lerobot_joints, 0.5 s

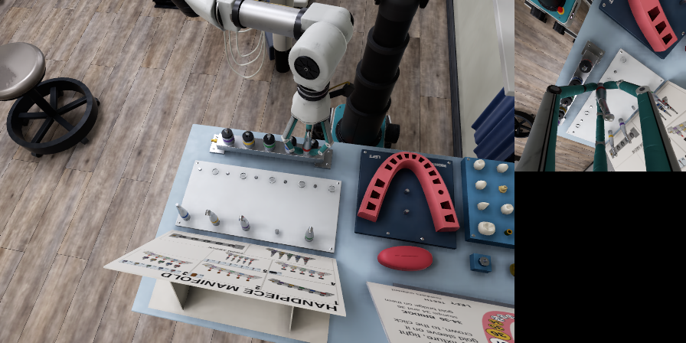R joints 55 51 -68 128 67 -98 68, 466 -182 121, 5 0 -100, 100 6 5, 15, tips 0 -13 199, 13 6 200, -12 7 199. Torso joints 490. Base. Camera 905 -147 868, -42 -17 -89, -22 97 -8
{"j1.pos": 55.4, "j2.pos": 50.7, "j3.pos": -68.0, "j4.pos": 128.1, "j5.pos": 66.6, "j6.pos": -97.7, "j7.pos": 68.1, "grip.pos": 8, "thumb_x.pos": 0.0, "thumb_y.pos": -12.9, "thumb_z.pos": 198.7, "index_x.pos": 12.9, "index_y.pos": 6.1, "index_z.pos": 199.6, "middle_x.pos": -11.9, "middle_y.pos": 7.0, "middle_z.pos": 199.3, "t1.pos": 489.9, "forward.pos": 0.0, "left.pos": 0.0, "turn_left.pos": 0.0}

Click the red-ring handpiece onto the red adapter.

{"j1.pos": 52.0, "j2.pos": 52.3, "j3.pos": -69.4, "j4.pos": 135.2, "j5.pos": 64.4, "j6.pos": -97.8, "j7.pos": 73.6, "grip.pos": 0, "thumb_x.pos": 0.0, "thumb_y.pos": -7.1, "thumb_z.pos": 196.8, "index_x.pos": 3.6, "index_y.pos": 0.6, "index_z.pos": 195.5, "middle_x.pos": -2.6, "middle_y.pos": 2.2, "middle_z.pos": 195.8, "t1.pos": 490.7, "forward.pos": -0.1, "left.pos": 0.1, "turn_left.pos": 0.0}
